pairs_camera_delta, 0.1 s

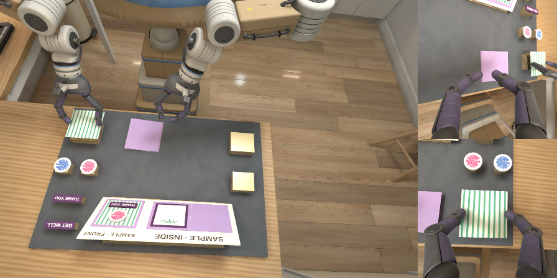R -390 -57 685, -10 81 58, -99 -7 -8, 73, tips 0 -49 146, 0 40 147. L -124 -66 666, -48 64 59, -87 -25 -43, 16, tips 0 16 146, 0 -16 146. Base. Camera 718, 10 -40 -91

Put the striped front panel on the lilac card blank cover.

R: position x=+1 y=-1 z=-3 rotation rx=+0.1 ry=+0.0 rz=+0.0 grip=-15 thumb thumb_x=+0 thumb_y=+3 thumb_z=+0 index index_x=+0 index_y=-7 index_z=-1 | L: position x=+0 y=+0 z=+0 grip=-1 thumb thumb_x=+0 thumb_y=-1 thumb_z=+0 index index_x=+0 index_y=+0 index_z=+0 | base forward=+0 left=+0 turn_left=+0.0
